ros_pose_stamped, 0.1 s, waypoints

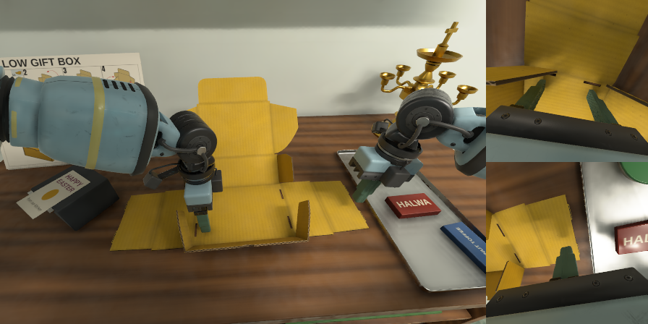R 485 -319 53, 0 15 -99, -7 -99 -15, 0. L 524 31 15, 0 -1 -100, 100 -3 0, 80. Base. Head -8 41. Camera 218 -12 427, 74 -11 -66, -14 -99 0
right_pose: {position: {x: 0.4849, y: -0.3190, z: 0.0529}, orientation: {x: -0.997, y: 0.036, z: 0.001, w: 0.075}}
right_gripper: {position: 0.0000}
left_pose: {position: {x: 0.5241, y: 0.0312, z: 0.0150}, orientation: {x: 0.719, y: 0.695, z: -0.002, w: 0.002}}
left_gripper: {position: 0.0798}
base: {forward: 0.0000, left: 0.0000, turn_left: 0.000}
head: {pan: -0.145, tilt: 0.722}

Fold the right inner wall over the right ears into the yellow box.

right_pose: {position: {x: 0.5038, y: -0.3419, z: 0.0389}, orientation: {x: -1.000, y: 0.020, z: 0.001, w: 0.007}}
right_gripper: {position: 0.0004}
left_pose: {position: {x: 0.5236, y: 0.0337, z: 0.0050}, orientation: {x: 0.721, y: 0.693, z: 0.002, w: -0.001}}
left_gripper: {position: 0.0801}
base: {forward: -0.0002, left: 0.0001, turn_left: 0.000}
head: {pan: -0.148, tilt: 0.724}
